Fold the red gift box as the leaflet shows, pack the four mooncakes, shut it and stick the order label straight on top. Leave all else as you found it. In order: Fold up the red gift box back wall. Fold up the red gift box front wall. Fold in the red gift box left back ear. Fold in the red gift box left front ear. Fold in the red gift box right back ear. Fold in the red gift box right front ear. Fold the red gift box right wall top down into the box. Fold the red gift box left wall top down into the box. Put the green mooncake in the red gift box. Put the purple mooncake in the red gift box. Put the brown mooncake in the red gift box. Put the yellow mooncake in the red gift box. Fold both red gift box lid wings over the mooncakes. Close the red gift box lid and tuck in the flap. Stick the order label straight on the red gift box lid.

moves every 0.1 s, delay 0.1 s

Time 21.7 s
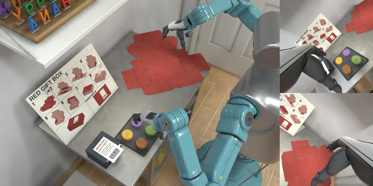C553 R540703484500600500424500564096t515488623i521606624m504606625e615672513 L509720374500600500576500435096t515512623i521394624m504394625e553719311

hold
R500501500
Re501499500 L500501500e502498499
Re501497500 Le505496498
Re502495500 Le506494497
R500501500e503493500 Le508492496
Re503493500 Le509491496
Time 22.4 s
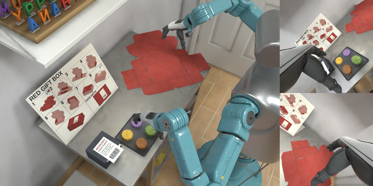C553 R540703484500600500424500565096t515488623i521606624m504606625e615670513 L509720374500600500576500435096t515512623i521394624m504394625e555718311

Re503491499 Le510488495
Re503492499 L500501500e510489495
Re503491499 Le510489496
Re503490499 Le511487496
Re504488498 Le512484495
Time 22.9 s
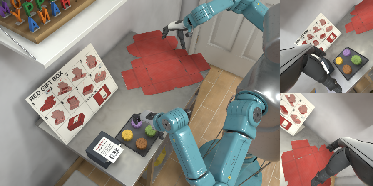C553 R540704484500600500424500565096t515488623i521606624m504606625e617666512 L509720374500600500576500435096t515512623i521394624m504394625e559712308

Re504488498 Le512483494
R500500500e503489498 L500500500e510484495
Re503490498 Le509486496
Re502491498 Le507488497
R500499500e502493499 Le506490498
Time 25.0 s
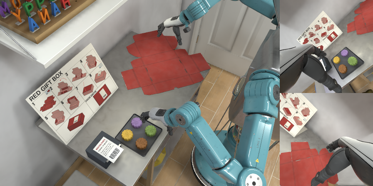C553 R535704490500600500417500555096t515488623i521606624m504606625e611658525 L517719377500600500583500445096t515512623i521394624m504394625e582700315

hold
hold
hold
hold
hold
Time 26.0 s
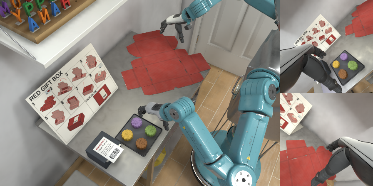C553 R540704497500600500421500562096t515488623i521606624m504606625e616658526 L513720386500600500579500438096t515512623i521394624m504394625e576700318

B502500453
B501500466
B501500484
hold
hold
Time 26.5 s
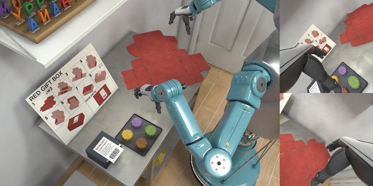C553 R550704511500600500430500571096t515488623i521606624m504606625e631658531 L509719405500600500570500429096t515512623i521394624m504394625e560700331

hold
hold
hold
hold
hold
Le499507504
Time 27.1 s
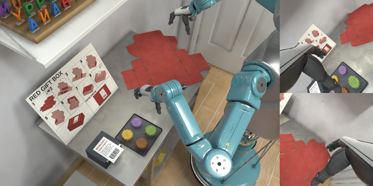C553 R549704511500600500430500571096t515488623i521606624m504606625e631658531 L509720404500600500570500429096t515512623i521394624m504394625e560700331

Le499514507
Le498518510
Le498518511
Rt500501500i500499500m500499500 Lt500499500i500501500m500501500e497518513
R504508505501499502500t500506501i500494501m500493500 L496505515501500501500t500494501i500506501m500507500e492515515
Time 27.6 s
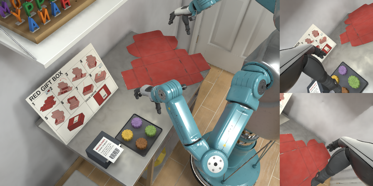C553 R550703511500600500430500571096t515488623i521606624m504606625e631658531 L509719404500600500570500429096t515512623i521394624m504394625e560707335

R508519511503498504500t500512501i500489501m500488500 L491513536503500503500t500489501i500511501m500512500e485506514
R511525515504498504500t500515501i500486501m500488500 L488517549504500505500t500485501i500514501m500512500
R512526516504498504500t500513500i500488500m500488500 L488518552505500505500t500487500i500512500m500512500
R512525515504497505500t500512500i500489500m500488500 L488518551506500505500t500488500i500511500m500512500
R512526515504497505500t500513500i500489500m500488500 L488518551506501505500t500487500i500511500m500512500e476497523
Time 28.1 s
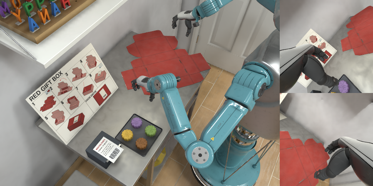C553 R554714518493600506427491568069t515505624i521588626m504590625e636662537 L503727425494600506570508429069t515495624i521412626m504410625e551708342

R512527515504497505500t500506500i500490500m500489500 L487519551506501505500t500494500i500510500m500511500e480511531
R512526516504497505500t500504500i500495500m500495500 L487519552506500505500t500496500i500505500m500505500e486523539
R512525516504498505500t500503500i500497500m500496500 L487518552506500505500t500497500i500503500m500504500e492530544
R512525515504498505500t500501500i500498500m500499500 L488518552506500505500t500501500i500501500m500501500
R512526515504497505500t500506499i500494499m500497499 L488519552506500505500t500495499i500505499m500503499
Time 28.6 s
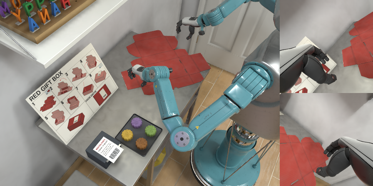C553 R561729527482597514425478563047t515515624i521577626m504577625e648673545 L495738456485598516568522430048t515485624i521423626m504423625e541718365

R512526516504497505500t500501500i500500499m500499500e519516508 L488519552505500505500t500498500i500501500m500501500
R512526516504497505500i500502500e519515507 L488519552505500506500i500499500m500499500
R512526515504498505500e517517505 L488519552506500506500m500499500
R512527515504498505500e517519504 L488519551506501505500
R512527515504497505500e519519504 L487519551505501505500
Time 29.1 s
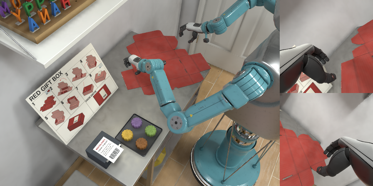C553 R566742535473594519425467558045t515517624i521577625m504577625e656680548 L489747481477595523566533432045t515483624i521423625m504423625e542726385

R512526516504497505500e519518503 L487519551505500505500
R512526516504498505500e518518501 L488520551506499505500
R512526516504498506500e517518500 L488520551506500505500
R512526515504497506500 L488520551505500505500
R508519511503498503500 L492514536503500504500
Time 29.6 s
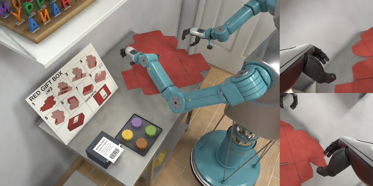C553 R572756543463590525426456551045t515517624i521577625m504577625e665690549 L482756509470590532562544435045t515483624i521423625m504423625e545727411

L498506515
L499502501
hold
R500501500 L500502500
R501514501 L501515501501500500500
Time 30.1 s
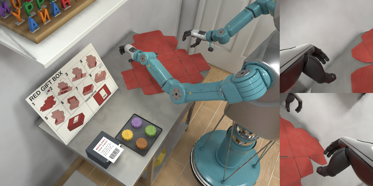C553 R573759545461588526426453549045t515517624i521577625m504577625e668693549 L480759516467588533561547436045t515483624i521423625m504423625e547724421

R501531501 L500533501
R500534501e494520492 L501536501
R500524501500500501500e495513494 L501525501
R500512500 L500512500
L500505499500500499500
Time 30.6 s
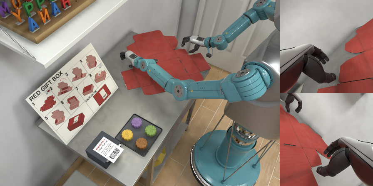C553 R574772546461588526427453549045t515517624i521577625m504577625e667700546 L481771516467588535561548437044t515482624i521423625m504423625e550724426

hold
Lt500503500
L500504499t500504500
R498499496500499500500 L504503497
R494498490500498500500 L510502494t500505501
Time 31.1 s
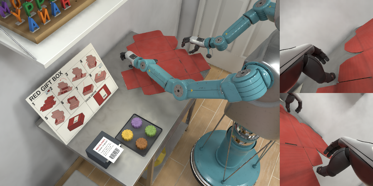C553 R574772546461588526427453549045t515517624i521577625m504577625e666701546 L481772516468588535561547436042t515480624i521423625m504423625e550723426

R495498489500498500500 L514501486t500506501
R499499493 L514502476500499500500t500507501
R502500496500499500500 L514502470
R502500496 L514503469500498500500t500507501
R502500496 L514503470
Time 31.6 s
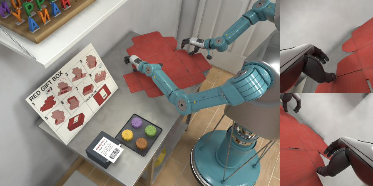C553 R573771541460588525425453547045t515517624i521577625m504577625e666702545 L489771504467588535562548438044t515482624i521423625m504423625e555735410

R502501496 L515504470499498500500t500507500
R502501496500499500500 L515504470499498500500
R501500495 L516504470
R501500495 L516503470499499500500t499508500e511508468
R500500494500499500500 L516504471499498500500e512507470
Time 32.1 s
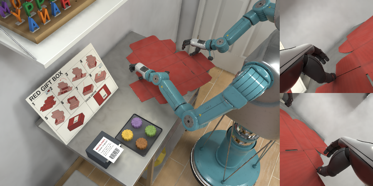C553 R574771539460588525425453546045t514517624i521577625m504577625e666702545 L496771491466588534563548439044t516482624i521423625m504423625e561740397

R500500494 L516504471
R500500493500499500500t504499500 L517504471499498499500t498508501
R499500491500498500500t506499500 L518504471
R498500490499498500500 L519504471500498500500
R498499489t509498501e496498500 L518504471
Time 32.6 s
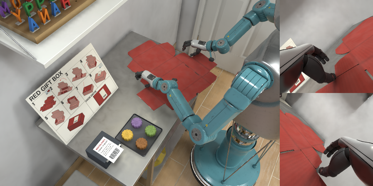C553 R574771537460588525424452544044t509518624i521577625m504577625e666702545 L505771476466588533565547441045t515483624i521423625m504423625e568743382

R498499487499498500500t511497501 L518504471499499500500
R497499486t514497501 L519505471499499500500
R497500484498498500500t517497501 L520505472499498500500t499509500
R497499481497498501500t519497501 L520505472
R496499479497497501500t522496501 L520504472499498499500t498510500
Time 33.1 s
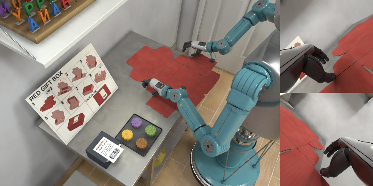C553 R574771535460588525423452542043t504519623i521577625m504577625e666702545 L515771462464588532567548443044t515482624i521423625m504423625e578743368

R496499479t524496502 L517504476t498511500
R498501492499500500500t513497500 L512504484500499500500
R499502496t507498500 L510504490t501510501
R499502495499499500500 L509504490t502510501
L507505492t504510501
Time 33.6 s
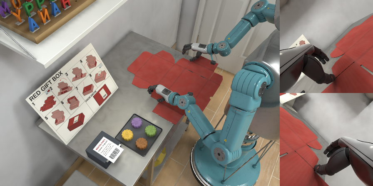C553 R573771529458588522422453540046t524516624i521577625m504577625e664703545 L521771453463588531568548444045t512483624i521423625m504423625e587741359

Rt503498500 Lt504511501
Rt502498500 Lt505511500
Rt500498500
R499501499t499498500 L502504500t506512500
R500492500t497498500 L501495500499501499500t506512501
R501481502t496498500e503486506 L499484501498503498500t506512501e478492491
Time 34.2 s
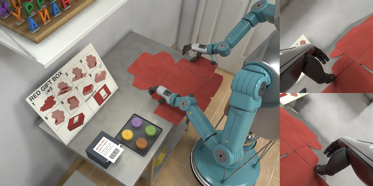C553 R573771528458588521421453540046t523516624i521577625m504577625e664703545 L522771451463588531568548444045t513482624i521423625m504423625e589741358

R506479499500499500500t494500500 L501480506495511498500
R513487491500498499500t494502500 L506486512491521496500t498494500
R517493486500497499500 L509492514487527495500t497491500
R517494484500496499500 L510494515486529495500t497491499
R517495484500496499500e509496503 L510495515486529495500
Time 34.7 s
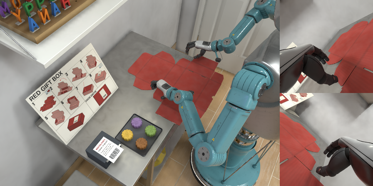C553 R578763525458589520420454538046t516516624i521577625m504577625e668699547 L524765455476593527552536422051t517488625i521423625m504423625e564730352

R517495484499497499500e508496503 L510494514486528494500
R517494485499497499500e509497502 L510494514486528494500t500499500
R517494485499497499500e510498502 L510494515487528494500
R519496482500497500500e509503500 L511495517488526495500
R520499477501498501500e506509497 L511498518490523495500
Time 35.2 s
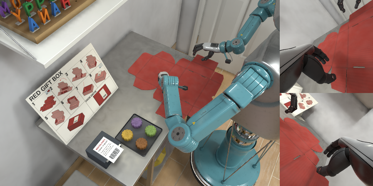C553 R588760515459590516417455533045t515517624i521577625m504577625e675698548 L531762463496600507502507400046t515483624i521423625m504423625e537713366

R522504469502501504500e500522491 L511503520493515497500
R525509459503504506500e495538483 L511507522
R526512454503505508500e492548475 L511511524
R526512454503506509500e500553468 L510511524
R519508467502504506500e506540472 L507508517
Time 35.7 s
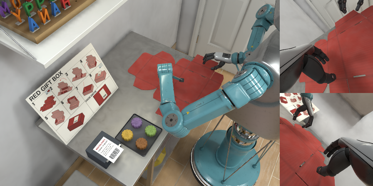C553 R601763496451584522423446534045t515517624i521577625m504577625e674718538 L537765475500600499485499401045t515483624i521423625m504423625e536719381

R509503486501502502500e505518486
hold
hold
hold
L500500500
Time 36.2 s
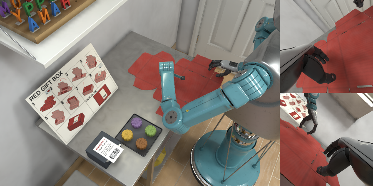C553 R604764490448582525426443536045t515517624i521577625m504576625e675722535 L538767478500600499485499401045t515483624i521423625m504423625e537720383

L500500501500501499500
L499500504 B498500502
L499500507500501500500 B496500505
R500500499 L500500510500502500500 B494500508
L499500514500502500500 B492499511
L498500518500503500500 B490499514
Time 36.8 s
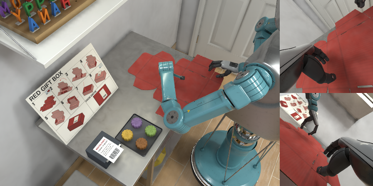C553 R604764487448582524425443534045t515517624i521577625m504576625e674722534 L538767478500600499484499401045t515483624i521423625m504423625e539721384

L498500520500503500500 B488499516
L498500522500503500500 B487499517
L497500524501504500500 B486499518
L497499527501504501500 B486499519
L497500527500504501500 B485499520
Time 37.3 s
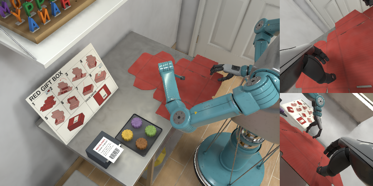C553 R606764481447582521424443530045t515517624i521577625m504576625e673722531 L538767477501600499484499401045t515483624i521423625m504423625e546721384

L497500526500504500500 B485499520
L498500525500504500500 B485499519
L498500524500504500500 B486499518
L498500523500504500500 B488499517
L497500520500503501500 B489499515
